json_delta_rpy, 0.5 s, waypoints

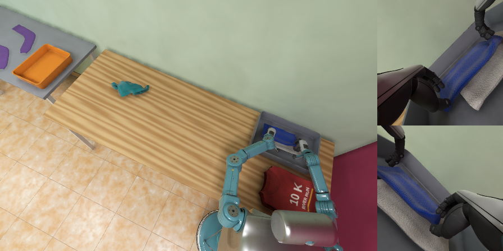R 757 -140 54, 28 4 -96, 95 12 28, 29, tips 15 25 124, 21 68 125, 4 68 125. L 757 70 52, 27 -3 -96, -96 12 -27, 28, tips 15 -25 124, 21 -69 125, 4 -69 125. Base. Camera -20 491 1296, 43 10 -90, 39 -92 8

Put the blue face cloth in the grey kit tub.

{"right": {"position": {"x": 5.7, "y": -0.3, "z": 37.5}, "rotation": {"roll": -0.1, "pitch": 0.2, "yaw": 0.0}, "thumb": {"thumb_x": 0.0, "thumb_y": 0.1, "thumb_z": 0.0}, "index": {"index_x": 0.0, "index_y": -0.1, "index_z": 0.0}, "middle": {"middle_x": -0.1, "middle_y": -0.2, "middle_z": 0.0}}, "left": {"position": {"x": 5.7, "y": -0.5, "z": 39.0}, "thumb": {"thumb_x": -0.2, "thumb_y": 0.4, "thumb_z": 0.0}, "index": {"index_x": 0.1, "index_y": -0.4, "index_z": 0.0}, "middle": {"middle_x": -0.1, "middle_y": -1.0, "middle_z": 0.7}}, "base": {"forward": 0.0, "left": 0.1, "turn_left": 0.0}}
